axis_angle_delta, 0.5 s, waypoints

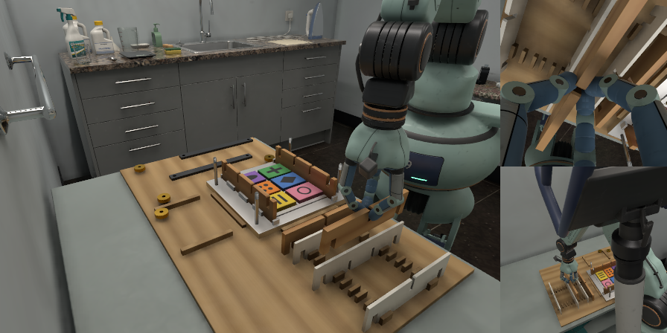R 437 47 129, 1 1 -100, -24 -97 -1, 5, tips 0 -15 147, 7 5 145, -6 5 145. Base. Camera 900 217 446, -64 -61 -46, -69 73 -1

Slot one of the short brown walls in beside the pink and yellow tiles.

position: -3.7 -10.9 2.1; rotation: 0.99 -0.13 0.01 1.7; gripper: 0.0; thumb: 0.0 1.3 -0.6; index: -0.5 -1.0 -0.5; middle: 0.5 -1.0 -0.5
base: 0.0 0.0 0.0
